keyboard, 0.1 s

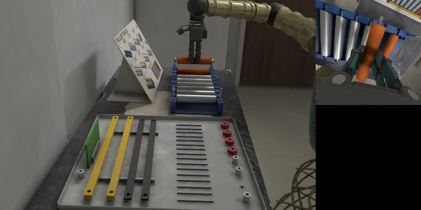R 169 444 1503, 0 100 -1, 5 1 100, 31. Base. Camera 1335, 0 41 91, 100 -1 0

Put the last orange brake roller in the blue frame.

> f11 w7 x30
